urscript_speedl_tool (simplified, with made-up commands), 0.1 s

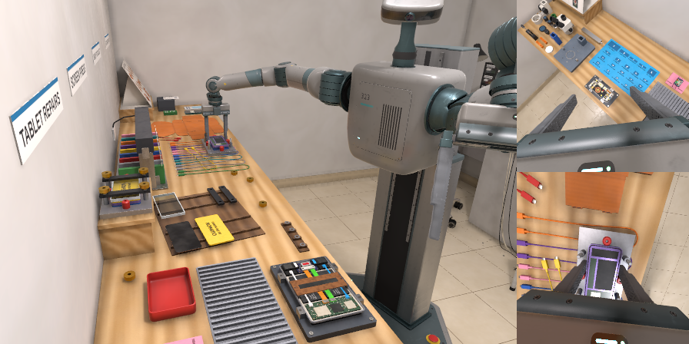R -201 568 1791, 0 100 0, 96 0 28, 76. L 293 257 395, -19 88 -44, -91 0 41, 128. Base. Camera 1361, 0 39 92, 100 -1 0

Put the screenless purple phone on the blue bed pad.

right: speedl(in_tool([0.002, -0.004, 0.021, 0.00, 0.00, 0.00]), a=5)
right: rq_move(124)
left: speedl(in_tool([0.000, 0.000, 0.000, 0.00, 0.00, 0.00]), a=5)
left: rq_move(0)
set_base([0.000, 0.000, 0.00])
